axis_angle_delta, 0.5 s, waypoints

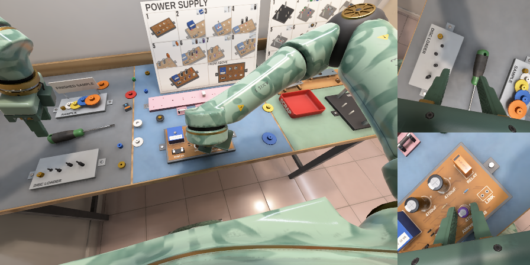R 388 -102 35, 31 -18 -93, -51 -86 0, 24. L 477 331 136, -5 36 -93, 99 14 1, 46. Base. Head -12 58. Camera 164 -15 464, 52 -11 -85, -21 -98 0

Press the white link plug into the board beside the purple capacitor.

right position: 2.1 -0.4 4.1; rotation: 0.04 0.21 0.98 2.5
left position: 0.0 0.0 0.0
base: 0.0 0.0 0.0
